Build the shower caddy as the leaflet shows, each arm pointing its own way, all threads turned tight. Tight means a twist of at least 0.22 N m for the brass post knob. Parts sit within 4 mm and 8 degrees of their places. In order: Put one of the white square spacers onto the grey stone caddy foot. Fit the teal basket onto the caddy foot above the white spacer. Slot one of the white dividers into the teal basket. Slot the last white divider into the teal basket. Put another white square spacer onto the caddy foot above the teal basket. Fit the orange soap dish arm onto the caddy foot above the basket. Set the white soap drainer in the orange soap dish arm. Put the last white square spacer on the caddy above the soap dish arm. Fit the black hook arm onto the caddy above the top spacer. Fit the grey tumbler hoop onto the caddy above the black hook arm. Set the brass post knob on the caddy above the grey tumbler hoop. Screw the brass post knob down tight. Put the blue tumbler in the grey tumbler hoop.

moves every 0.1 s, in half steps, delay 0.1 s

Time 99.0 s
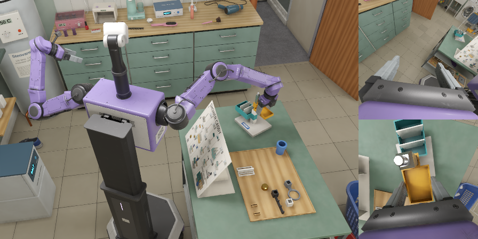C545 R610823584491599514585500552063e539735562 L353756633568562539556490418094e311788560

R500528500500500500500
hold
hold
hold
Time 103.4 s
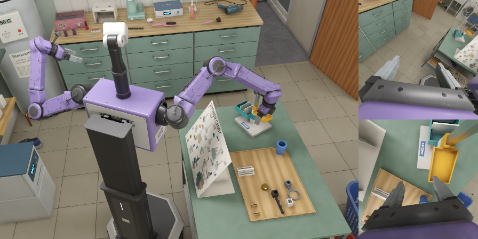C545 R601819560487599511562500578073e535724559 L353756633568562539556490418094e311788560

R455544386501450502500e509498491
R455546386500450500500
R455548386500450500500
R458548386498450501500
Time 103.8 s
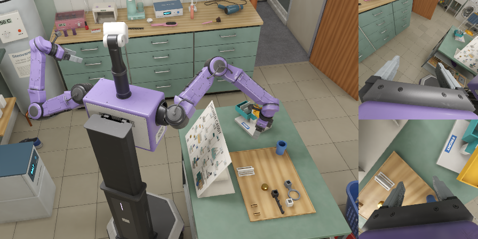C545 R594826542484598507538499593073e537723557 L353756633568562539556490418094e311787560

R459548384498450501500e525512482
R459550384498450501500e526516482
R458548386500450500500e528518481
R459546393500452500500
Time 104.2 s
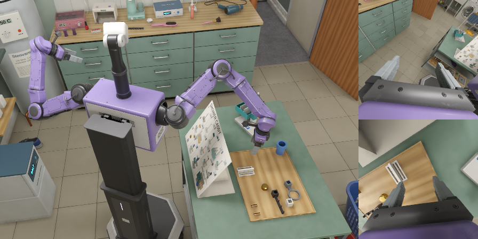C545 R587834523483598502511500599073e542725553 L353756633568562539556490418094e311788560

R465540403500458500500
R473534424497466499500
R481524447497476499500
hold
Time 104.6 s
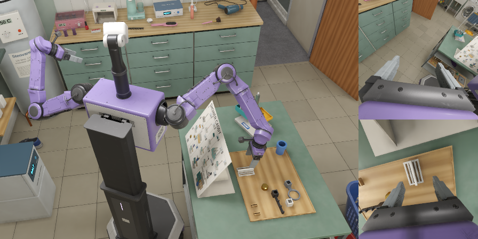C545 R582840509483598498490500599073e546728549 L353756633568562539556490418094e311787560

R493504488500494500500
hold
hold
hold
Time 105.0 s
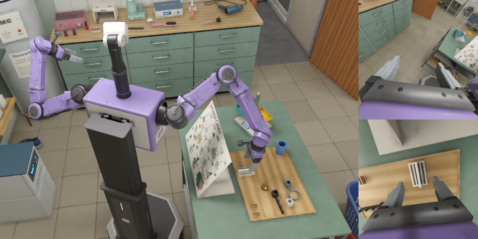C545 R582841508483599498487500599073e547728548 L353756633568562539556490418094e311787560

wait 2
R501520502500500500460
R501542502500500500460
R500562500500500500462
R502568499e523544492
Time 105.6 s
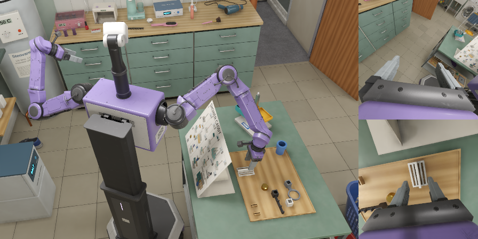C545 R582845508483598498487500599031e549731547 L352756633569562539556490418094e311787560

R500558500
R500544500
R498524501
hold
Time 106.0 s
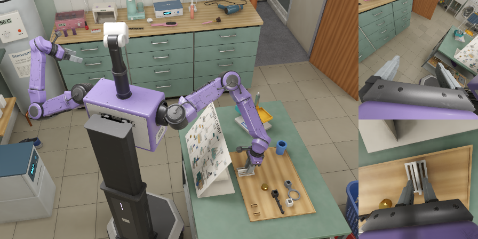C545 R582854508483598498487500599027e552736546 L353756633568562539556490418094e311788560

hold
R500500500
hold
hold
R500500500500500500473
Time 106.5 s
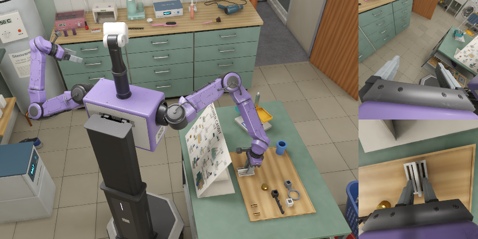C545 R582855508483599498487500599027e552736546 L353756633568562539556490418094e311788560

hold
hold
hold
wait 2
R501486502
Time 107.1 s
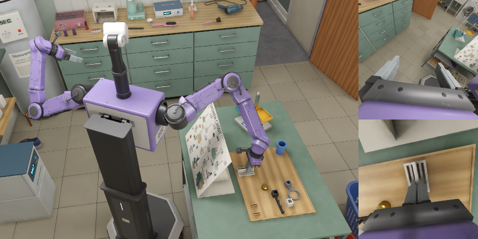C545 R582855508483599498487500599007e552736546 L353756633568562539556490418094e311788560

R504462507500502500500
R511436526498512501500
R521420552498524501500
R530418579499536503500e458462536
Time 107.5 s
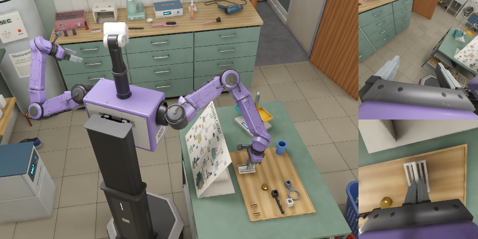C545 R583847511483598498492500600007e548731549 L353756633568562539556490418094e311788560

R538424598501544502500e460468532
R543432604501548502500e466476529
R545438607501548502500e471478522
R545442607501548502500e475482518
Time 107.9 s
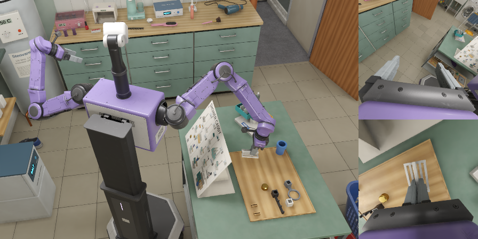C545 R590835527482598503518501598007e542726554 L353756633568562539556490418094e311787560

R544444608501550502500e480486513
R544448608503550501500e483490511
R545450607503550501500e487494509
R545456607503550501500e493500508
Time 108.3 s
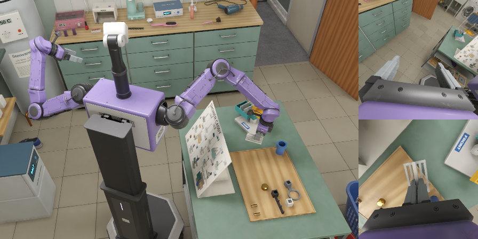C545 R597826545483598508544500590007e539725556 L353756633568562539556490418094e311787560

R545462607501550502500e496508509
R546470609501550502500
R546476609502550499500
R544486605502548499500
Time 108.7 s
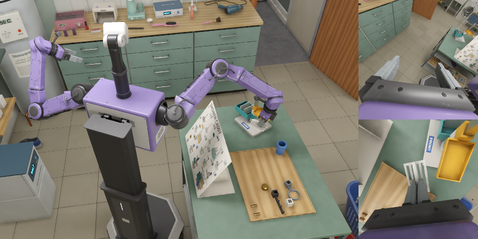C545 R605820563485598513567501574007e539727557 L353756633568562539556490418094e311788560

R543494599502546499500
R536502585503540501500
R530506566503532501500
R521506543502522499500
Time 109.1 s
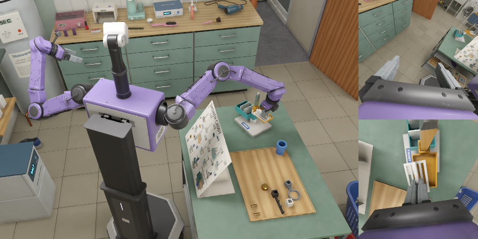C545 R611820577488598517583500557007e541732558 L353756633568562539556490418094e311788560

R512504523
Re499510507
R499500503500502500500
hold
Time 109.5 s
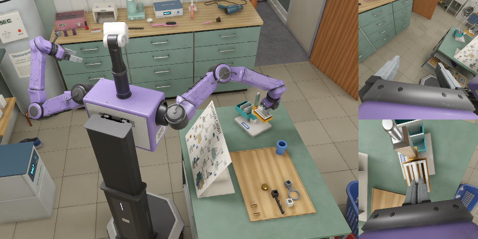C545 R612821580490598518585500552007e542734559 L353756633568562539556490418094e311788560

hold
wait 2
R499506498
R499514498500498500500
R500520500
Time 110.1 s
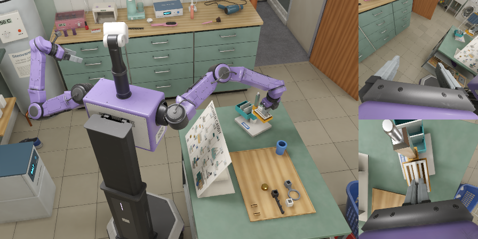C545 R612821580489598518585500552007e542734559 L353756633568562539556490418094e311788560

R500522500
R500522500
R500520500
hold
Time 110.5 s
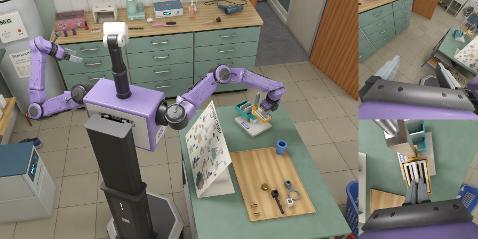C545 R612824580489598517585500553007e542736559 L353756633568562539556490418094e311788560

R500506500
hold
hold
hold
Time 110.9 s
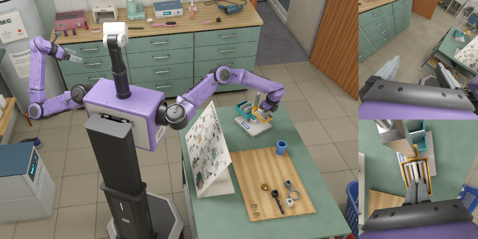C545 R612825580489598518585500553007e543737559 L353756633568562539556490418094e311787560

R500502500499500498525
hold
hold
hold
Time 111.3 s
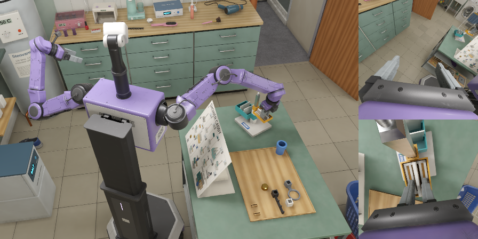C545 R612826581490598518585499553032e542736559 L353756633568562539556490418094e311788560

hold
hold
R503486496
R505458493
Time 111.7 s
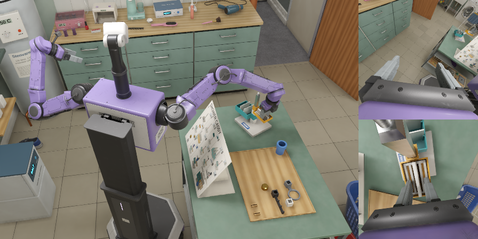C545 R612826580490598518585499553032e542736559 L353756633568562539556490418094e311788560

R508434476501506502500
R509422452503518501500e492448481
R507432428504532503500e492446477
R506450413506542503500e493448474
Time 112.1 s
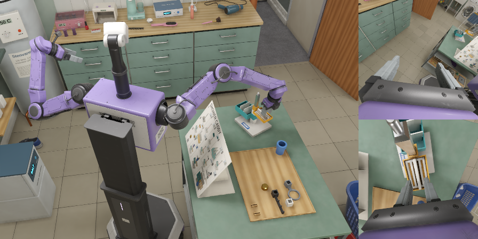C545 R613816576491598519588499548032e541729556 L353756633568562539556490418094e311788560

R505468407507548505500e499456469
R506484404509550504500e504464469
R508494403508550503500
R509504401508550503500
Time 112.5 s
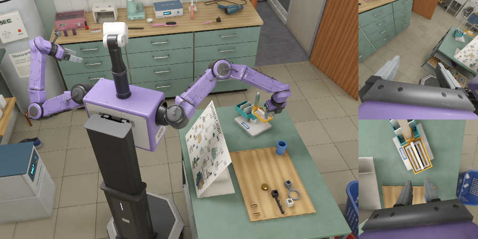C545 R614810561494597525597500523032e541722551 L353756633568562539556490418094e311788560

R509510401507550501500
R509516401509550500500
R509522398509550500500e518494466
R511526397509550500500
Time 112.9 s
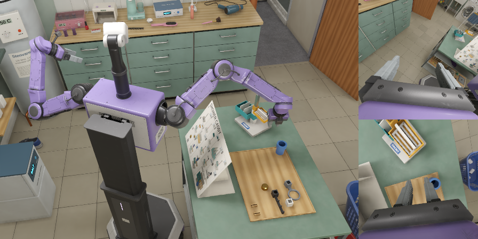C545 R616812545502595531600500495032e544719545 L353756633568562539556490418094e311788560

R513530396508550498500
R513532396508550498500
R513536396507550496500e528510458
R512538394507550496500e528514458
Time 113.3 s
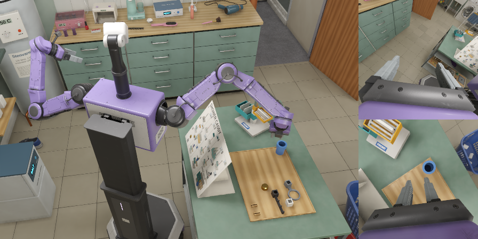C545 R618817528512593534594500467032e548720538 L353756633568562539556490418094e311788560

R511538392507550496500e529516456
R511538392506550494500e528516451
R513536391506550494500e527518449
R514536393506550494500e527522448
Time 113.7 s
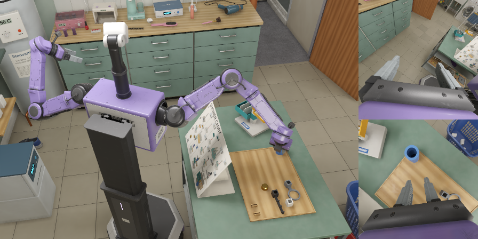C545 R620823510523592533581500442032e553723530 L353756633569562539556490418094e311787560

R513536391505550493500e525524448
R513538391505550493500e524526447
R513538391505550493500e522528448
R513538391505550493500
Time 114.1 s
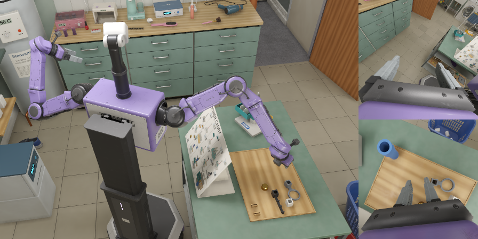C545 R622829493535590527562500421032e557727521 L353756633569562539556490418094e311787560

R512536390504552491500
R512536390503550492500
R511536392502550490500
R510534395503548492500
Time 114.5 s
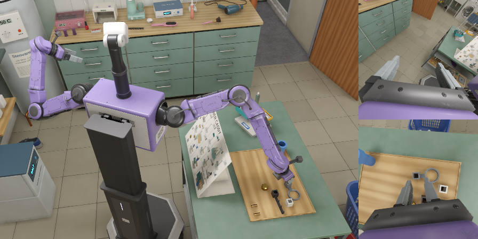C545 R624835475545587518537500407032e560732512 L353756633569562539556490418094e311787560

R509530409501542493500
R506524426501532493500
R504516452500522496500
hold
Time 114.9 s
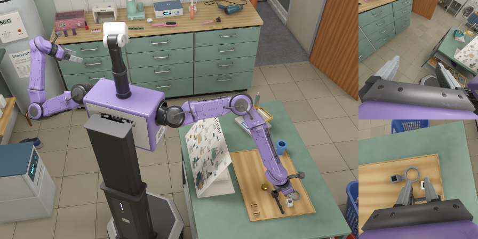C545 R625840460552585508515500401032e561737506 L353756633568562539556490418094e311787560

hold
R499500498
hold
hold
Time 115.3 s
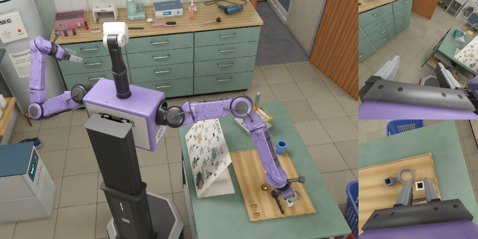C545 R625841458553585506511500401032e561737505 L353756633568562539556490418094e311787560

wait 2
R500520500500500500512
R499542498
R499562498e507540478
R501566497
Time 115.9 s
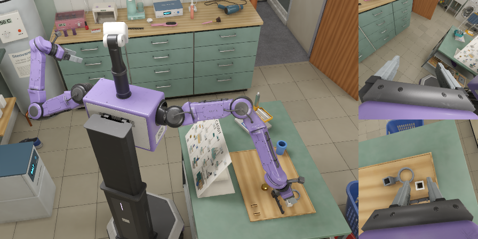C545 R625844458553585506511500401044e562740503 L353756633569562539556490418094e311787560

R501558497500498500500
R500542500
R500524500
hold
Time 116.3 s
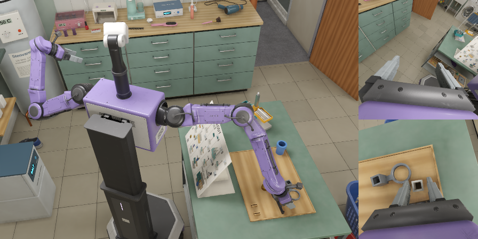C545 R626854458552585507512500401044e562746500 L353756633568562539556490418094e311788560

hold
R500500500
hold
hold
R500500500500500500460
R500500500500500500460
R500500500500500500460
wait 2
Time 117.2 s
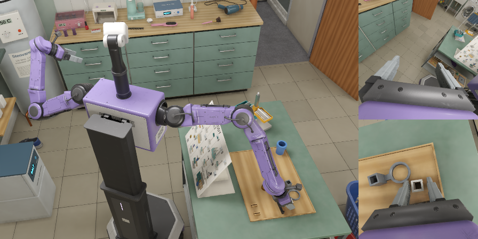C545 R625855458553585507512500401044e562746499 L353756633568562539556490418094e311788560

hold
R500500500500500500475
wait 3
R498486505
R498462513
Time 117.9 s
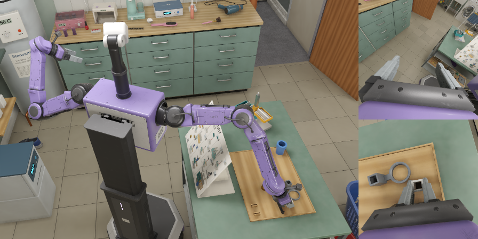C545 R625854458552585507512500401025e562746499 L353756633568562539556490418094e311788560

R494440535500498500500
R487426566500494500500
R482424593500490500500
R478428613500488500500
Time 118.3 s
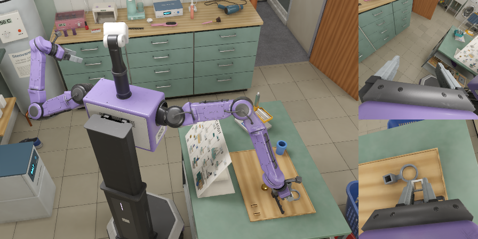C545 R624844466553585508515500401025e561736509 L353756633568562539556490418094e311788560

R475436624500488500500
R475440628501488502500e462428586
R473442629501488502500e454432585
R474444631501486502500e449438583
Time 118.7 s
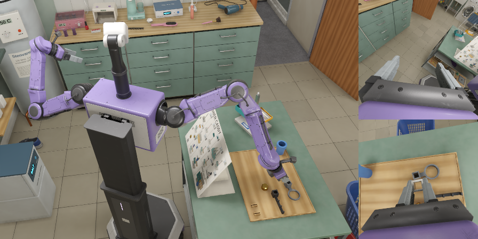C545 R620833486552585511521500402025e555724522 L353756633568562539556490418094e311788560

R474444631500486500500
R475444633500486500500
R474442631500486500500
R474442631501488502500e428450565
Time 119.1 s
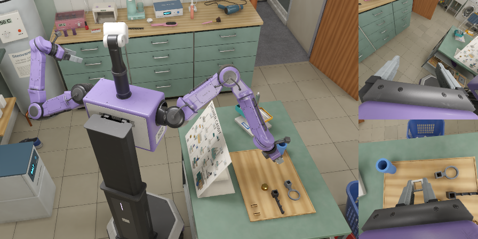C545 R616824508551585515528500404025e545714534 L353756633568562539556490418094e311788560

R473442629501488502500e424454563
R474444631501488502500e423460559
R474444631500486500500e421462551
R474442631500486500500e421468547
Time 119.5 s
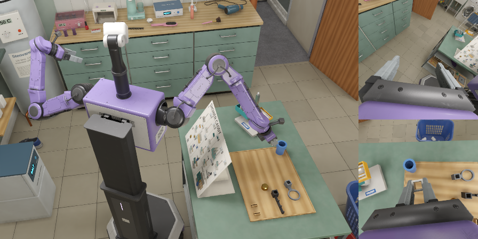C545 R612814529550585518535500406025e533707544 L353756633568562539556490418094e311788560

R473442629500486500500e420472542
R475442628501488502500e420480542
R475442628501488502500e422488541
R476442630500488500500e423496543
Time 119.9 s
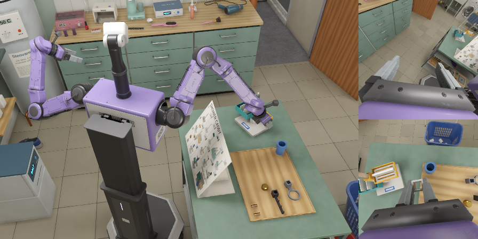C545 R608805550548585522541500409025e519703552 L353756633568562539556490418094e311788560

R476442630500488500500e425502542
R473444629500488500500e428508543
R474444627503488501500e435512539
R475448620503488501500
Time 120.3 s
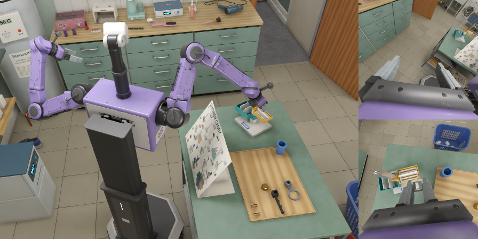C545 R604795572547585525547500412025e507704559 L353756633568562539556490418094e311788560

R480454603500490500500
R484464581500492500500
R490476555500494500500
hold
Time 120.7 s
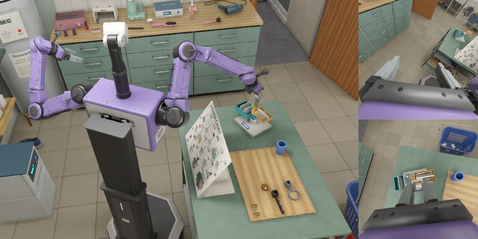C545 R600789587545585527552500414025e501706563 L353756633568562539556490418094e311788560

hold
R501498502
hold
hold
